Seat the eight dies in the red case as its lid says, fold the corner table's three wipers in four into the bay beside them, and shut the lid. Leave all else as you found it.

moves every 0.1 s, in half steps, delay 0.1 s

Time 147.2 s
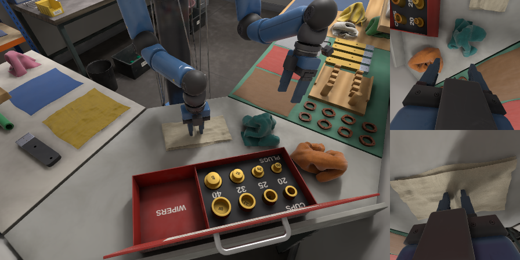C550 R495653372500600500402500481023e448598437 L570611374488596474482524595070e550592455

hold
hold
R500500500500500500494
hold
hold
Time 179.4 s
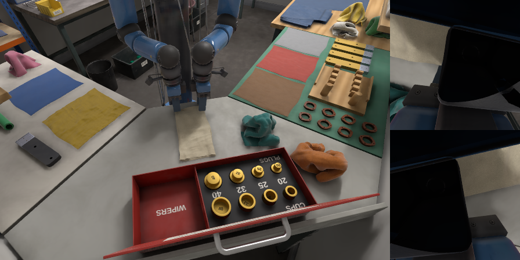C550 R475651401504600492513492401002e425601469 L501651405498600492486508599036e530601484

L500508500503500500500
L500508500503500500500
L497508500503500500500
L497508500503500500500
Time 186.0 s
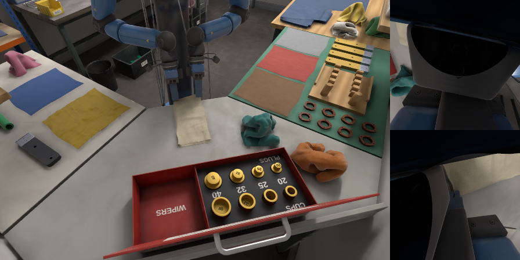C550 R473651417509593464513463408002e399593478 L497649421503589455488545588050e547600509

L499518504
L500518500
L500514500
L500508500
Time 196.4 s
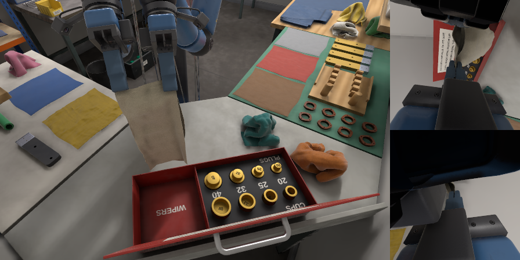C550 R459563326517569429514427433002e431587411 L483567330511568428487573567005e498587421

hold
hold
hold
hold
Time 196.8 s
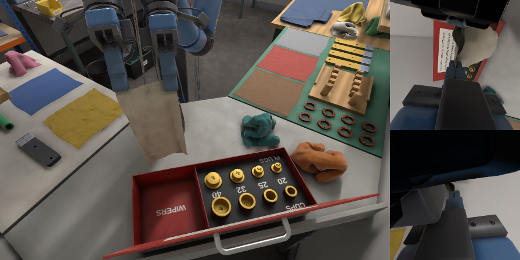C550 R460563326517569429514427433002e431587411 L483567330511568428487573567005e499587421

hold
hold
hold
hold
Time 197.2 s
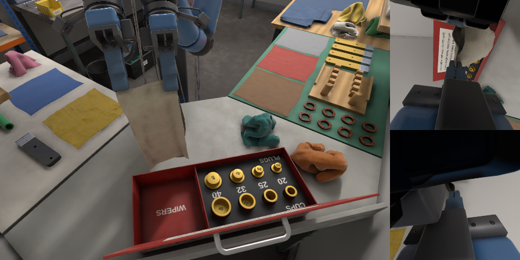C550 R460563326517569429514427433002e431587411 L483567331511568428487573567005e499587421

hold
hold
hold
hold
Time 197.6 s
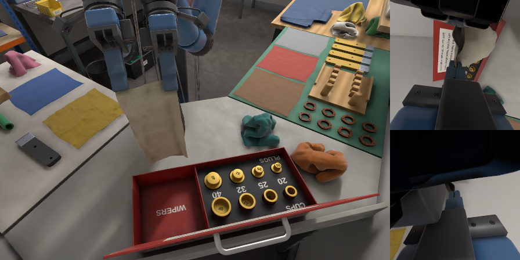C550 R460563326517569429514427433002e431587411 L483567330511568428487573567005e499587421

hold
hold
hold
hold
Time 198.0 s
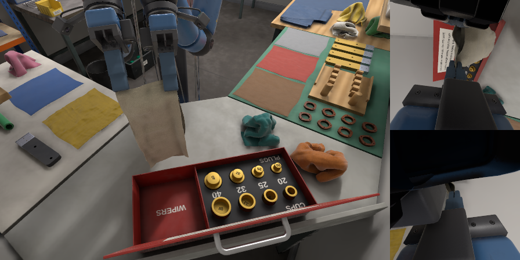C550 R460563326517569429514427433002e431587411 L483567330511568428487573567005e499587421

hold
hold
hold
hold
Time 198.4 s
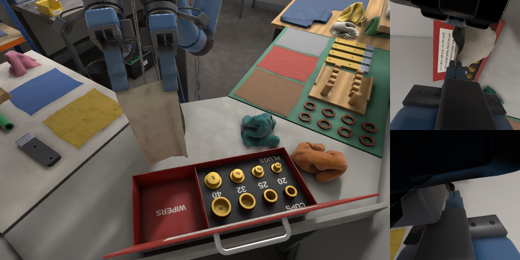C550 R460563326517569429514427433002e431587411 L483567330511568428487573567005e499587421

hold
R500500486 L502502487
R500502472 L502502473
R500506463501500499500 L503504463501500501500
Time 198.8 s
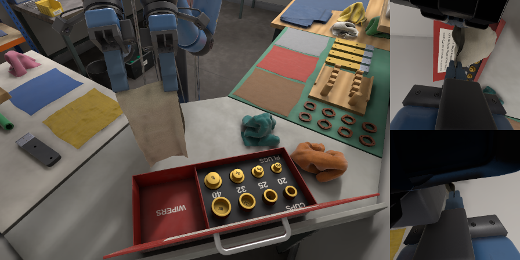C550 R460563325517569429514427433002e431586410 L483567329511568428487573567005e499587420

R502508459 L505508459503500500500
R503516463503500500500 L503516463504500501500
R500524472504500501500 L502526470504500501500
R500534486507500501500 L500534486506500503500
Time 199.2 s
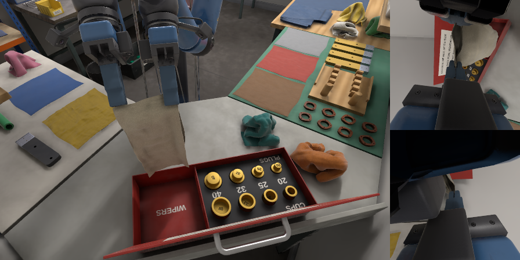C550 R460565316518570431514428431002e431584406 L484570321511570429486571569005e499584416

R500540497507500501500 L500540500507500501500
R500544506507500501500 L500544506507500501500
R498546510507500501500 L499544507507500501500
R498544510507500501500 L498544510507500501500
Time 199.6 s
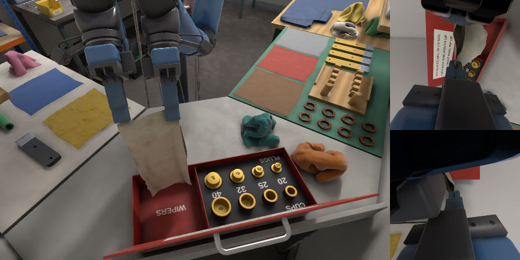C550 R460574314517574435515433428002e430585408 L484579319510573433485568572005e500586417

R497544511507500501500 L498544510508500503500
R499542507507500501500 L499542507507500501500
R500540503507500501500 L500540503507502501500
R503534492506500500500 L501534493506502500500
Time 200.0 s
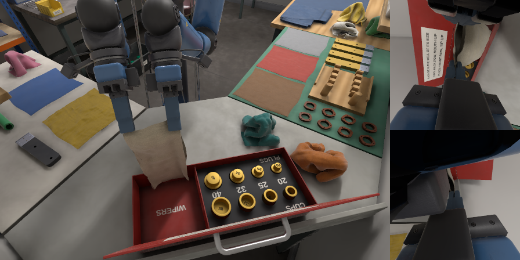C550 R459584316516577439516437424002e429588411 L484588321509577437485563576005e502588420

R503528480 L503528480503500500500
R505522473503502500500 L505522473503500500500
R506518472 L506518472
R506518472 L507518470501500501500
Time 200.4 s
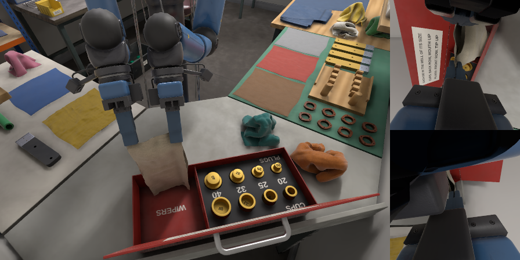C550 R460591313515579441515439422002e429587410 L484595318509579440485561578005e503587419

R506520472500500500500 L507520470
R506520472 L506520472
R505522470501500501500 L506524472500500500500
R505524470503500500500 L506524472
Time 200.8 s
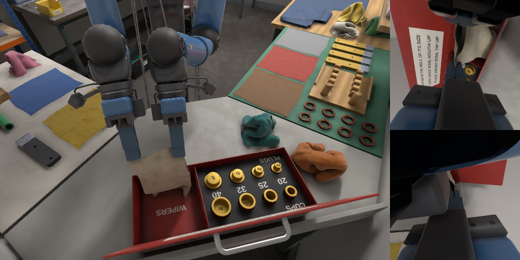C550 R462595306515580442515440422002e429585407 L486600311508580441485560579005e503585415

R506526472 L506524472503500500500
R506526472 L506526472
R506524472 L506526472
R506526475 L506526475
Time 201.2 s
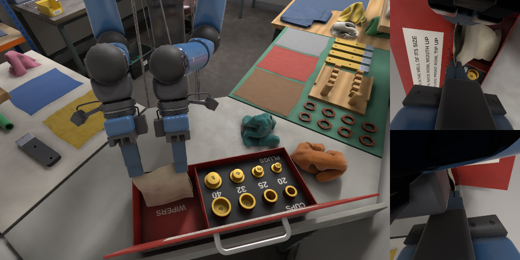C550 R463601299515581443516441421002e430582404 L487606304508581442484559579005e503583411

R506526475 L506526475497500500500
R506526475 L506526475
R506528475497500500500 L506528475
R506528475 L505528476
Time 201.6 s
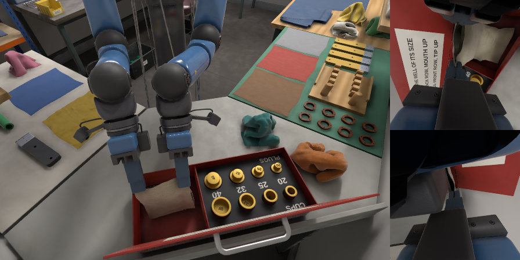C550 R464607293515581443516441421002e431580401 L488612298508580441484560579005e504580409

R506528475 L503528475497500500500
R505528476499500499500 L506528475
R505526476 L506528475497500500500
R506526477497500500500 L505524476
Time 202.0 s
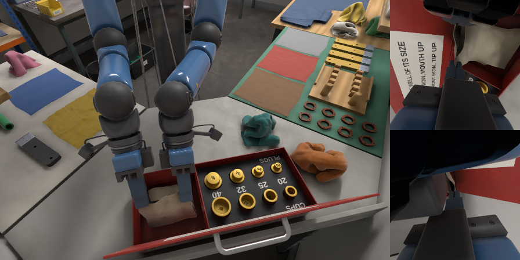C550 R465614288515580441516439422002e431577397 L489618292508580440484560578005e504577405

R504520482 L504520482499500499500
R502512490 L503510492
L501502499
hold
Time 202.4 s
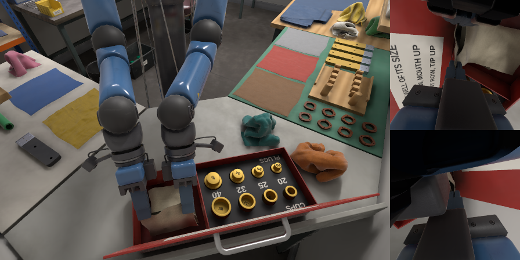C550 R466618283515579441516439423002e432574395 L490623288509579439485561577005e504574402

hold
hold
hold
hold
hold
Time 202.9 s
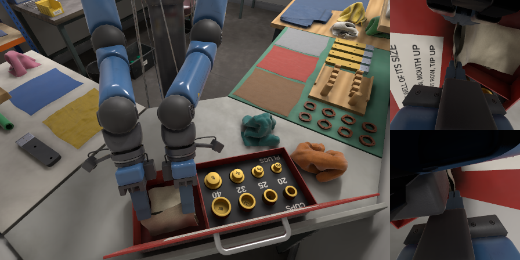C550 R466618283515579440516439423002e432574395 L490623288509579439485561577005e504574402

hold
R499498501
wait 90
R497486508 L497488508
R494474520 L494476520
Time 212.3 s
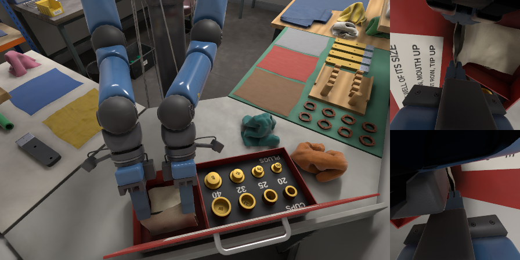C550 R466618284515579440516439423002e432574395 L490623288509579439485561577005e504574402

R493466530 L491464528
R493460532 L491458531
R493458532 L493458532
R491458531 L493458532
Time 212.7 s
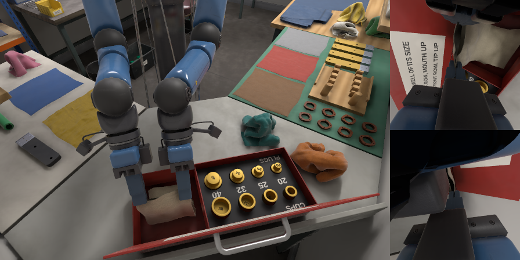C550 R464610290516579440516438423002e431578399 L488615295509579439485562577005e504578406

R490460532 L490458532
R490460532 L490460532
R493462532 L491462531
R494464531 L493464532
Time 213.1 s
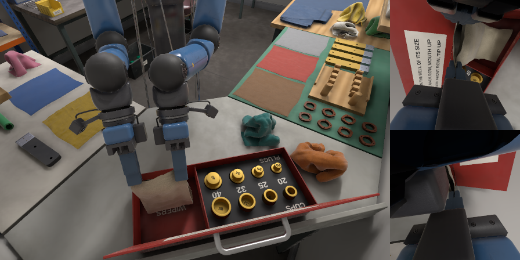C550 R462601297516579440516438423002e430582403 L486606302509579439485562577005e503582411

R493468532 L493468532
R493470532 L494470531
R494470531 L494470531
R494470531 L493470532
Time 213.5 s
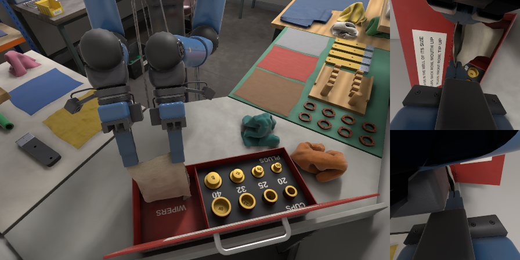C550 R461594304516579440516438423002e429584406 L485598309509579439485562577005e503584414

R493470532 L493470532
R494472534 L493472532
R495478532 L493478532
R494482531 L494482531
